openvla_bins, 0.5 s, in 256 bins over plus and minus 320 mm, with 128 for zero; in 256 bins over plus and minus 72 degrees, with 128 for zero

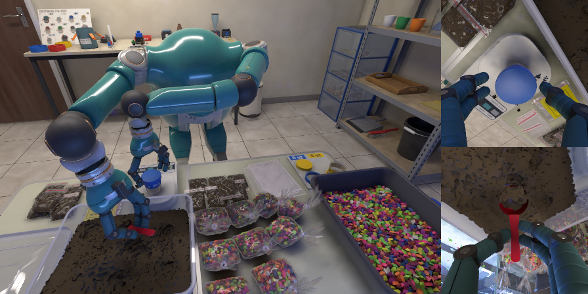R -185 177 505, 28 83 49, 39 -56 73, 8, tips 0 -13 144, 12 13 147, -12 13 146. L -215 84 722, 1 83 56, -57 47 -68, 73, tips 0 46 145, 12 -45 147, -12 -44 147. Base. Camera 576, -1 -83 -56

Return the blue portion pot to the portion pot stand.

128 128 128 128 128 128 0 128 128 128 128 128 128 128 128 128 128 129 129 128 128 128 143 128 127 128 128 129 128 128 129 128 128 128 128
